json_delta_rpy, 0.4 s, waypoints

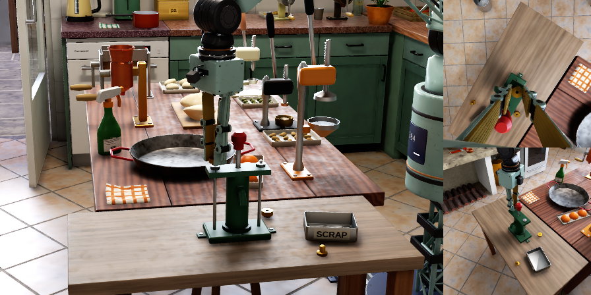R 879 435 983, 0 1 -100, 40 -92 0, 31. Camera 1190 2127 1562, -18 -93 -31, -98 18 1

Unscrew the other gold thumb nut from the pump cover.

{"arm": {"position": {"x": -0.7, "y": -0.2, "z": -0.6}, "rotation": {"roll": -0.2, "pitch": -0.1, "yaw": 19.4}, "grip": 0.24}}
